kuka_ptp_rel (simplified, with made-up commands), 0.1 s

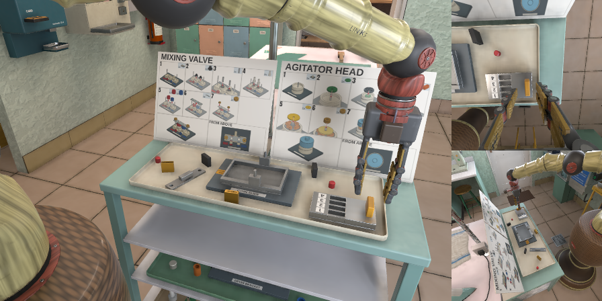R joints 39 18 72 23 0 68 130, 571 -438 87, -1 0 -100, 18 -98 0, 44. Torso joints 243. Camera -83 -461 494, 76 44 -48, 50 -86 -1

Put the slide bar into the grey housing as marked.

PTP_REL {A1 -0.02, A2 0.00, A3 0.05, A4 0.03, A5 0.00, A6 -0.07, A7 0.02}
